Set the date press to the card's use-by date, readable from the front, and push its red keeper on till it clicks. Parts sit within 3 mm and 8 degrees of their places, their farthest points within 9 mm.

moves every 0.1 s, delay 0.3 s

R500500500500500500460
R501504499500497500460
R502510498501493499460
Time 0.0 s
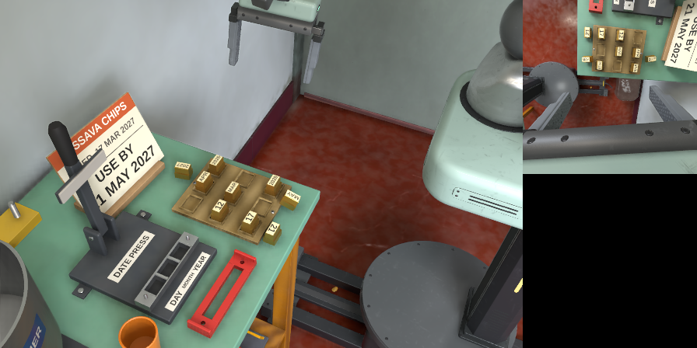C547 R507628426489599491404492526110e591527449

R506519494501484497460
R510527489501471496475
R513533487501462495500
R514536485500458494500
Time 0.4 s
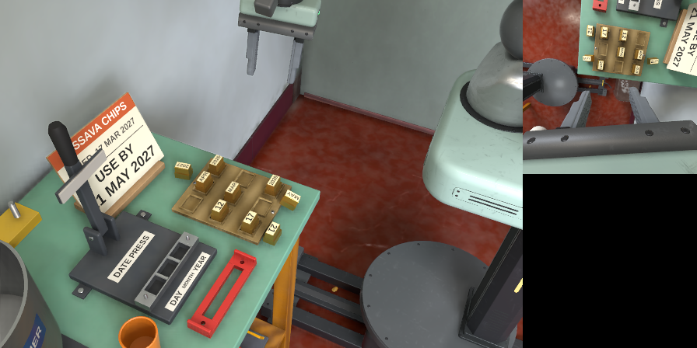C547 R508632425492599491401494514029e588528450

R515539484498456494500
R515541484496455494500
R515544485495457495500e458525514
R514547486494460495500
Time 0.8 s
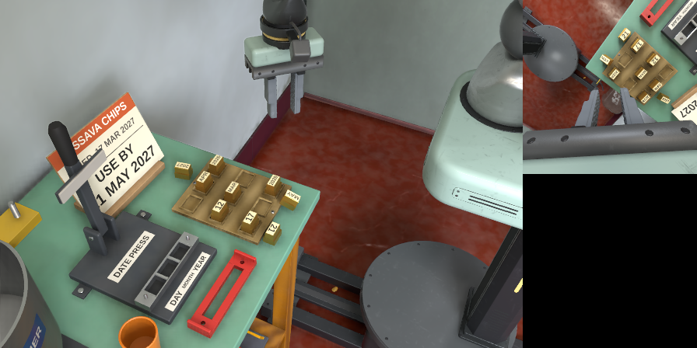C547 R515648419507599490412502453029e575533453

R511547488494467496500
R507545491495476497500
R505536495496486498500
R503523498498494499500
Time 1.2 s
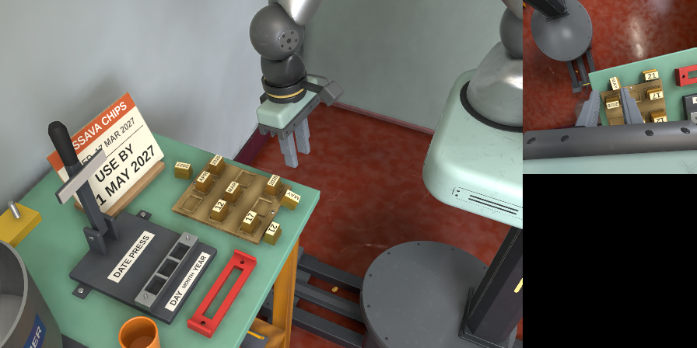C547 R521669413521597490454501411029e556546458

R501511499500498500500
R500504500
hold
hold
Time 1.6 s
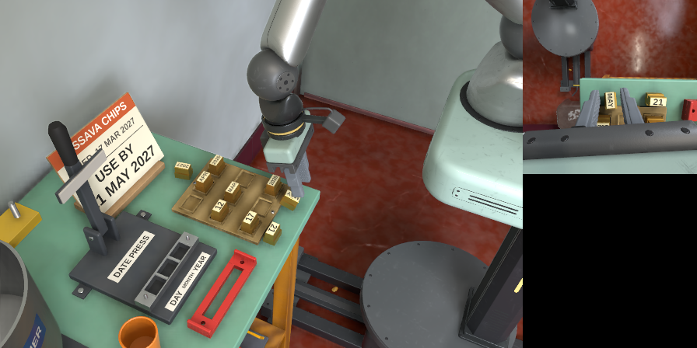C547 R522680411524597490467499405029e548553458

R499501500
R498506502
R496512503
R495514502
R495513501
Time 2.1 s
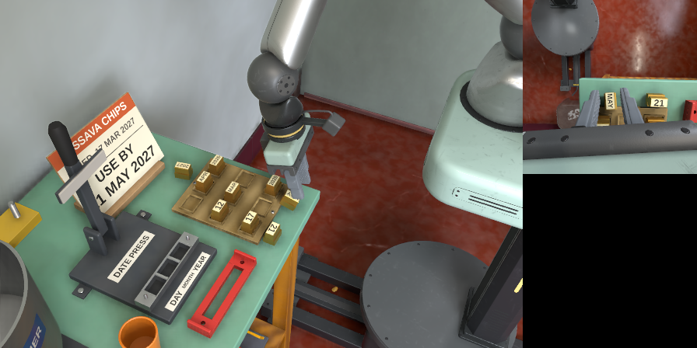C547 R522681411524597491467499406029e547554458

R496510501
R497507501
hold
R500501500
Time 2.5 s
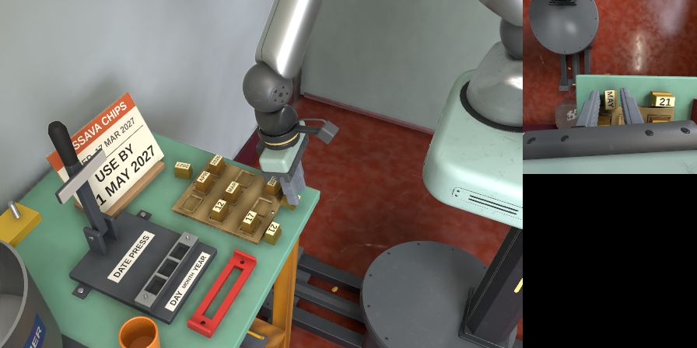C547 R520687412524597490467499406029e543558457

hold
hold
R500500500500500500471
hold
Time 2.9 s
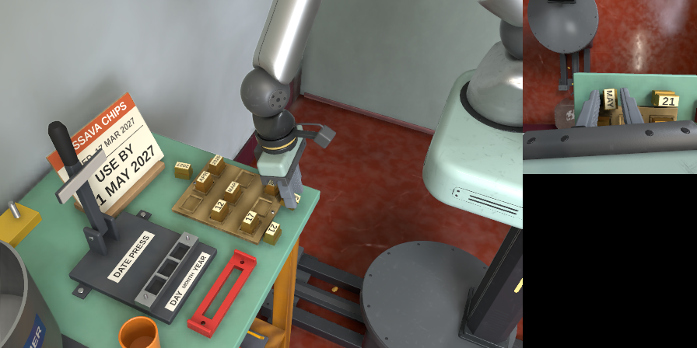C547 R519688412524597491467499406029e543559457

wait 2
R500499500
R500494500
R499487500499501500500
R495482496499505501500
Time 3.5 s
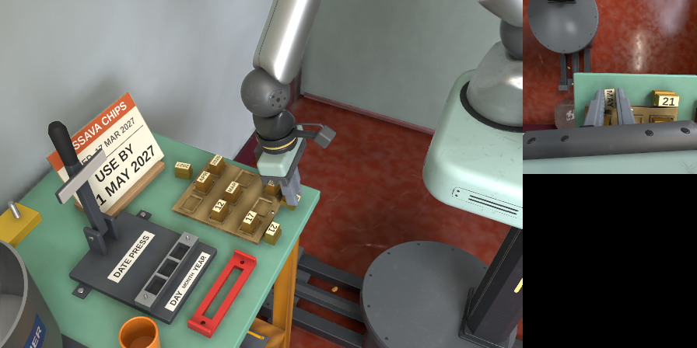C547 R519688412524597491467499406015e543559457

R488480491498511501500
R475481481495522501500e504497505
R463483472493532501500e499502503
R457487467491538500500e495506498
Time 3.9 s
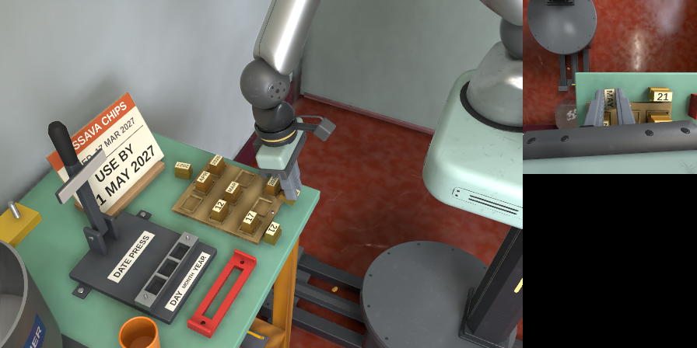C547 R518682411522597488462497408015e546555458

R454491465490541500500e492508495
R453494466490541499500
R453496466489541497500
R452498466488541496500
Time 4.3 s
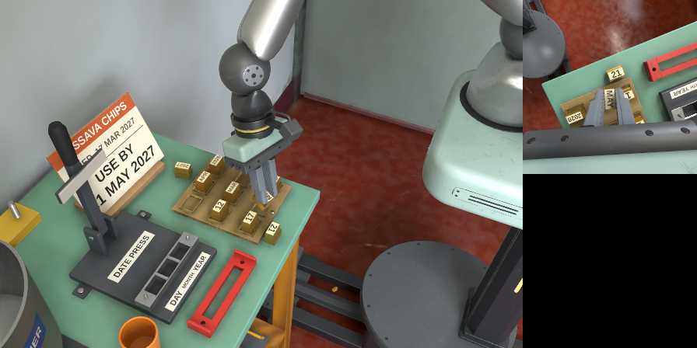C547 R502675398511594469422489438015e545557457

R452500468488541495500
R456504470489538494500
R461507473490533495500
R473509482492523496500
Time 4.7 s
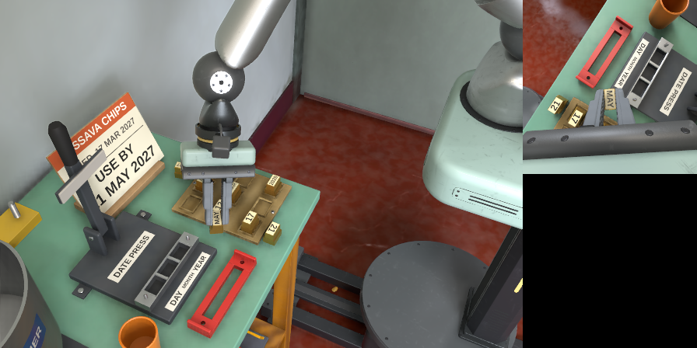C547 R481674383491588452401489498015e539563451

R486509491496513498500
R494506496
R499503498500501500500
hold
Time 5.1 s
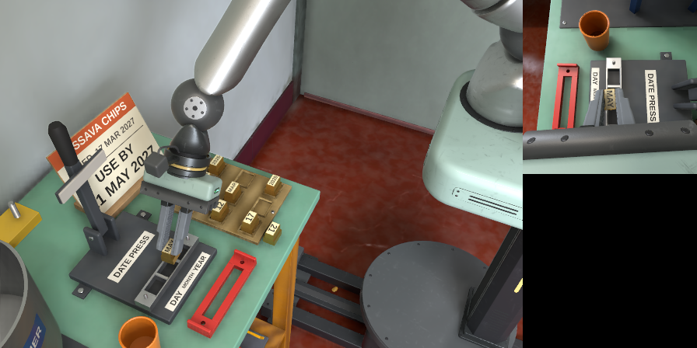C547 R466677373477582448408500540003e535569444

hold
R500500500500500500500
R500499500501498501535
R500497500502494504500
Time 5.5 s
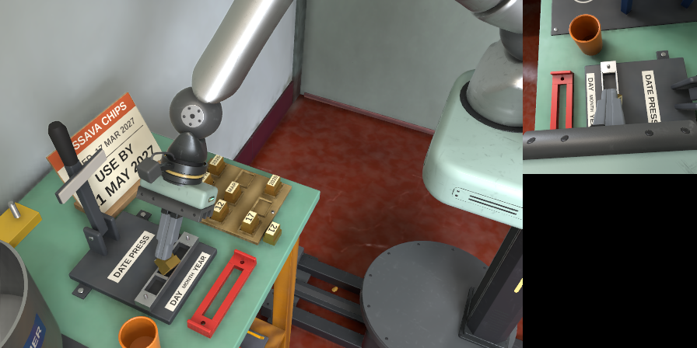C547 R466678372476582448410500543000e535570443

R500496501504488508500
R500495502508479513500
R500495501511471517500
R500496502512465520500
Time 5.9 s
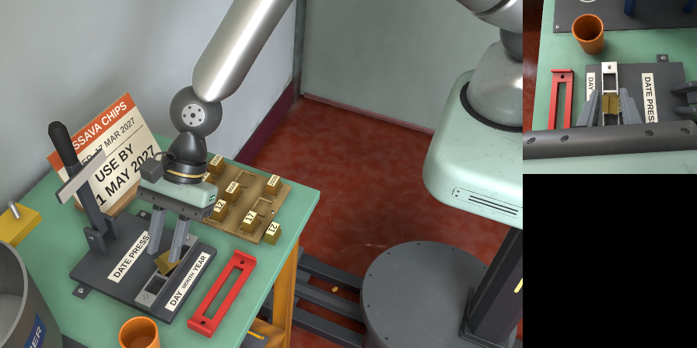C547 R466677373475582449406493533035e535569444

R500497503513463522500
R500497502513463522500
R501497501514462521500
R500499503514462521500
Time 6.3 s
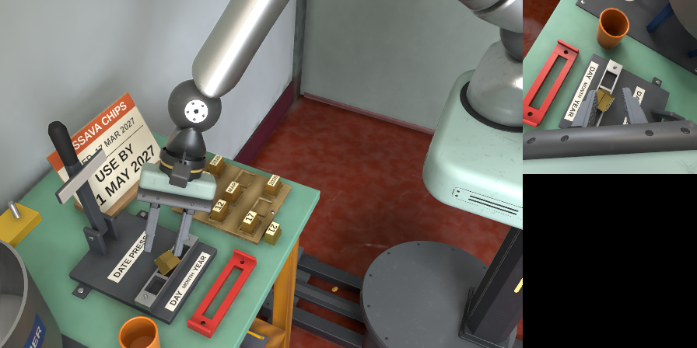C547 R466675374475584451409462481035e535569446

R500499502513462521500
R500499502513461520500
R500499502514461520500e497506511
R500499502513462520500
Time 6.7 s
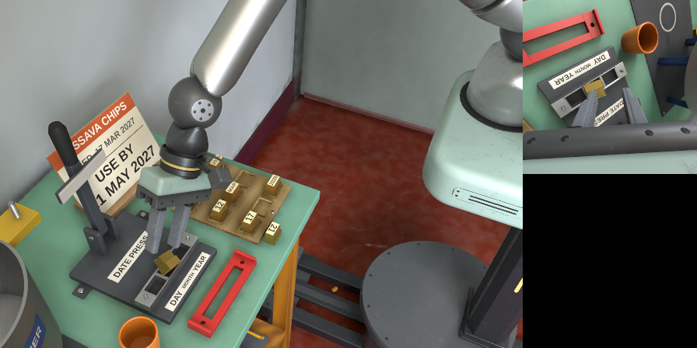C547 R466674374475585454452448429035e535570449

R501500502513462519500
R500500502514461519500
R500500502514461519500
R500500502513461518500
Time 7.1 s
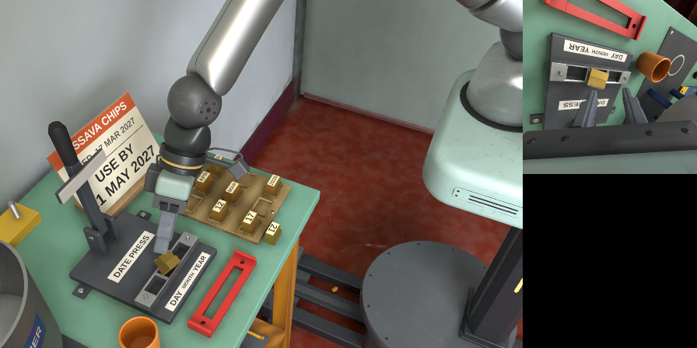C547 R466674375475587457518460410035e534572454

R500501502513461518500
R500501502513460518500
R500501503514460517500
R500501502514460517500e496512511
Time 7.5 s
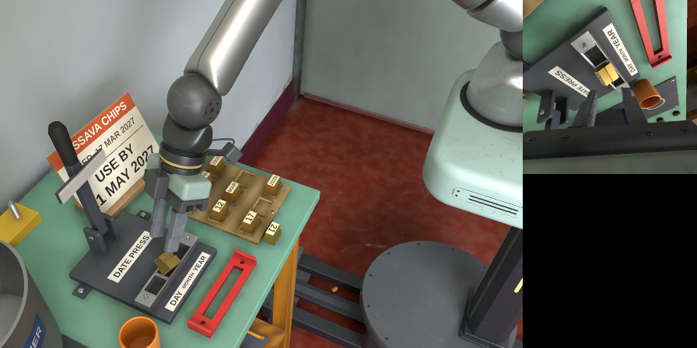C547 R466674376475588460574491434035e532575458

R500502501513460517500
R500502503513460516500
R500502502513460516500
R500503502513459516500
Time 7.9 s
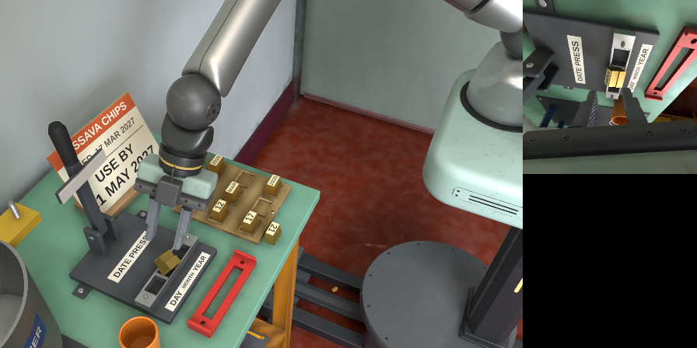C547 R466674377476590463597523491035e530581462

R500504502513460515500
R500504502512463514500
R500505502510469512500e498510505
R500505501507478508500
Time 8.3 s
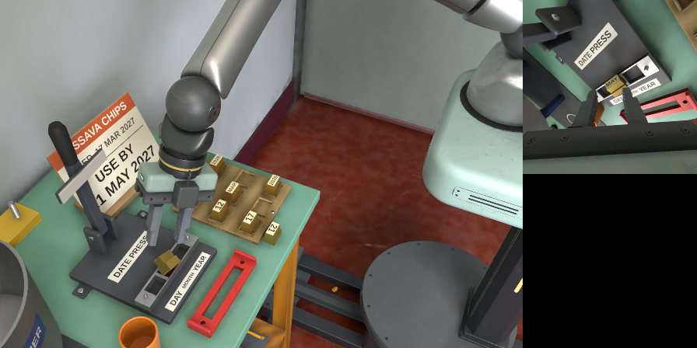C547 R466676378476591466575540553035e529585465

R500505500504488504500
R500501500501495502500
hold
R500500500
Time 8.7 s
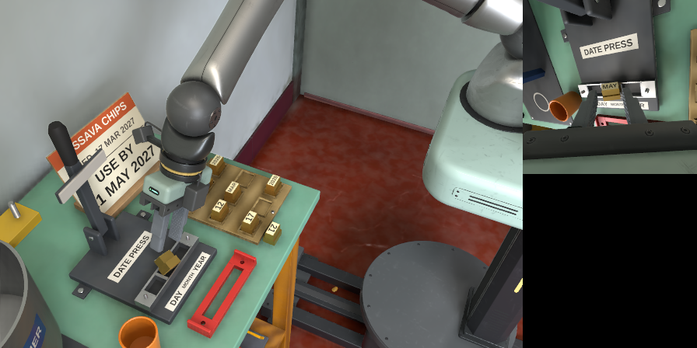C547 R466678379476591467546540579035e528588466

hold
hold
R499505499
R498510497501499501500
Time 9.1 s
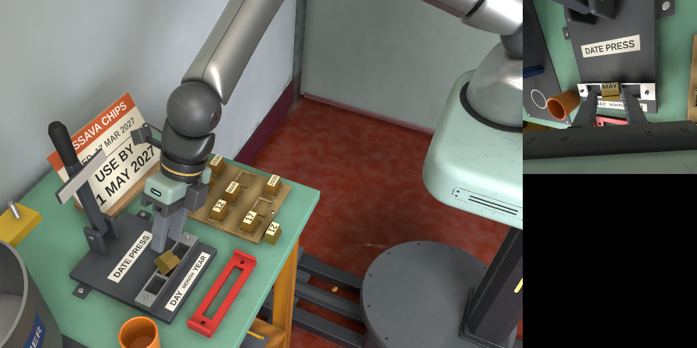C547 R466678379476591467545541579035e528589466

R497512496
R497511496
R498508497
R498505498
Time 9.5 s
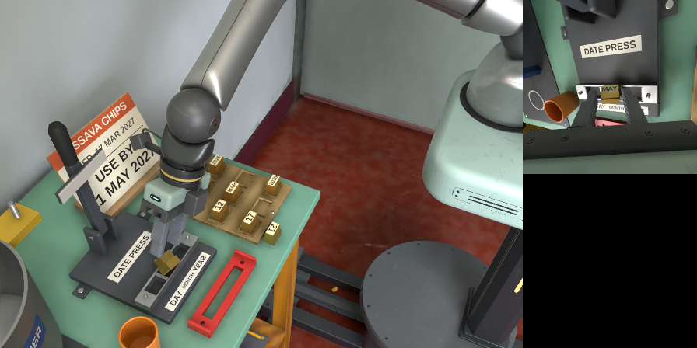C547 R465681378475591467544541580035e527590464

hold
hold
hold
R500500500500500500465
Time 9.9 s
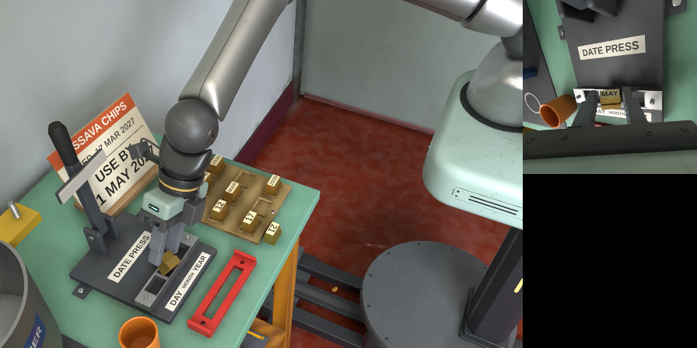C547 R464684377475591468544540580035e526592463

hold
hold
hold
hold
hold
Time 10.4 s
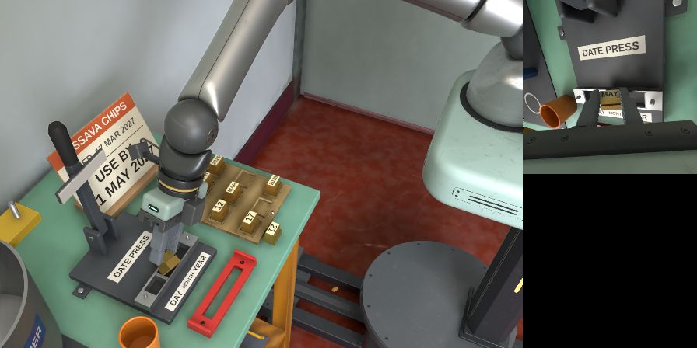C547 R464684377475591468544540580027e526592463

R500498500
R501495500
R501491500502500500500
R500488500505500499500
R499488499511500499500
R500491498519501500500
R501493497525501505500e502483452
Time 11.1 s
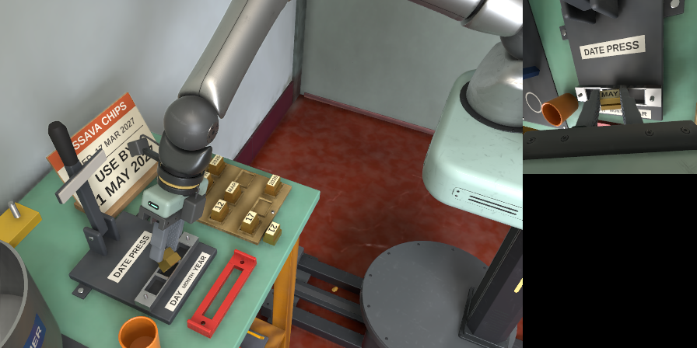C547 R464680377476593471544537582027e527590461

R502494497527501511500e506482447
R501495498526502517500e510482447
R501496498524501522500e512486449
R502498498520500525500e512491453
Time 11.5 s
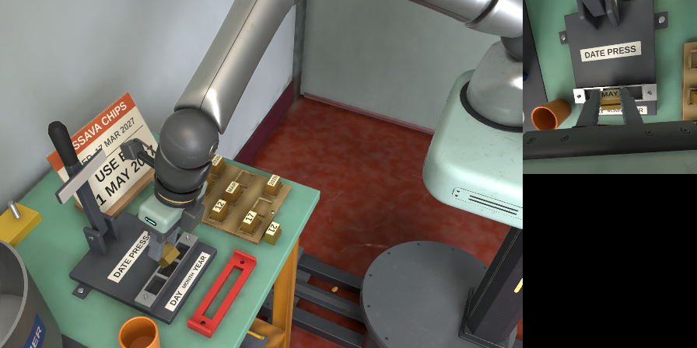C547 R465677376468595503544512589027e528583442

R502499498516500526500
R502500498513500525500
R503501498511500523500
R502502498509500518500
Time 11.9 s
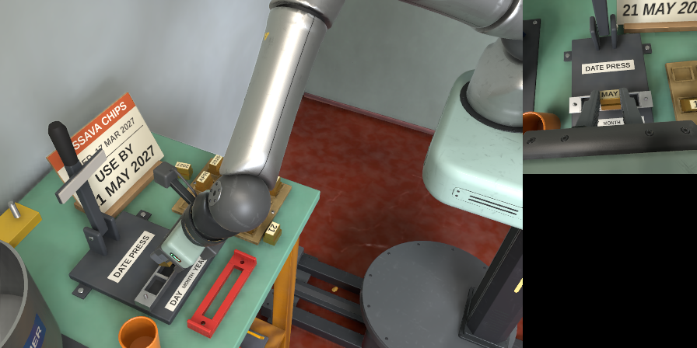C547 R465676375438572530543500590027e534578422

R501503498506500512500
R501503499503500507500
hold
hold
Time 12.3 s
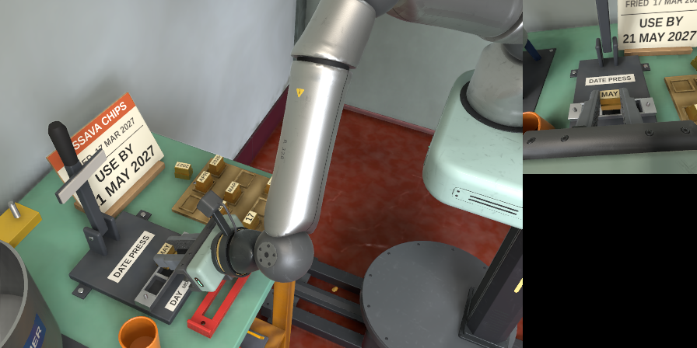C547 R466677374421548537543500590027e536583410

hold
R499504500
R499508501500500499500e496508501
R500510501
R500509500
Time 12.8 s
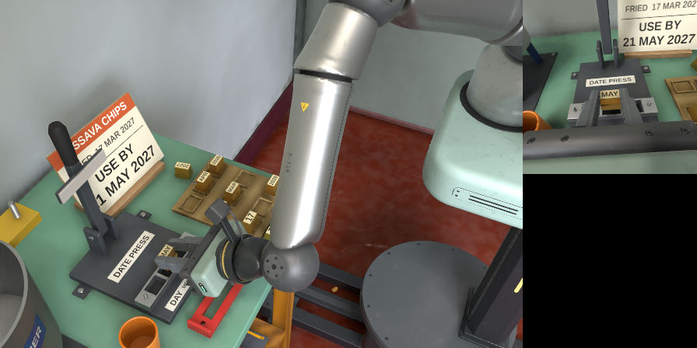C547 R466677374420546538543501590027e536584409

R500508499
R500508500
R500507500
R500506500
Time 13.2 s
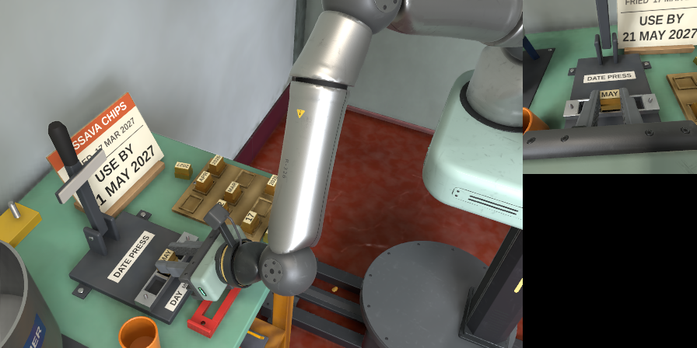C547 R466681374420547538543500590027e535587408

hold
R500501500
hold
hold
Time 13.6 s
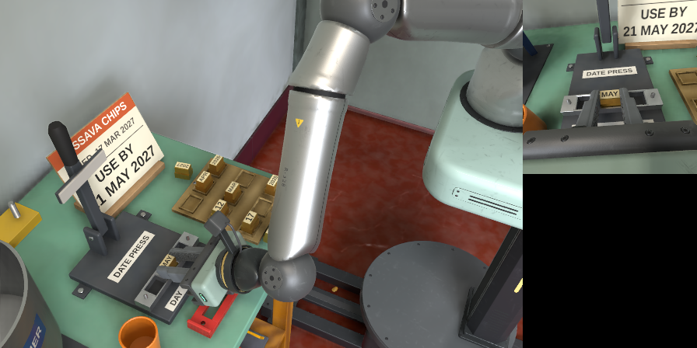C547 R466684374420546538543500590027e535589408

R500501500500500499512
hold
hold
hold
R500496500
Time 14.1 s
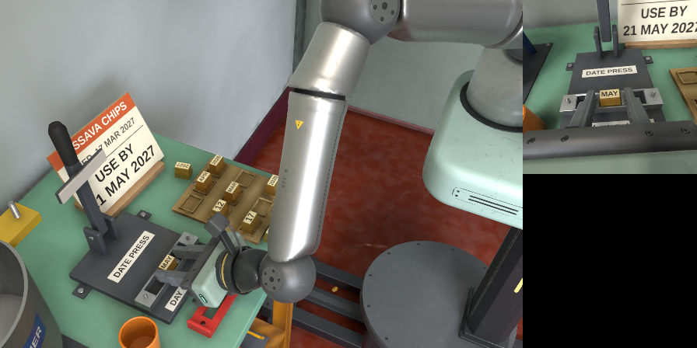C547 R466685374420547538543500590039e535589408

R500491500
R500486503500500499500
R500483509499500496500
R499484520497499490500
R499489534494498482500e498469548
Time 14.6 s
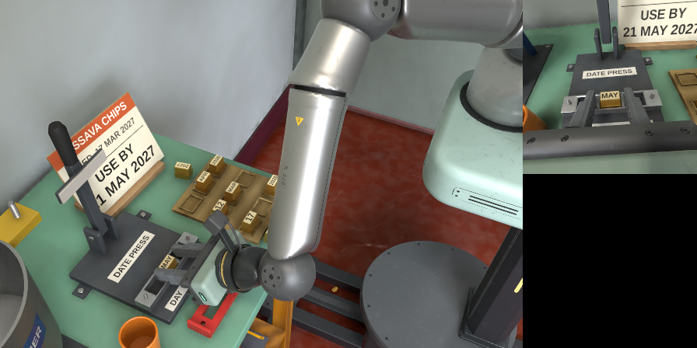C547 R466682374420547538543500590039e535586409

R499494546492498477500e498469561
R500497551491497475500e501474564
R500499550491496474500e502483564
R500501551491496473500e502493564
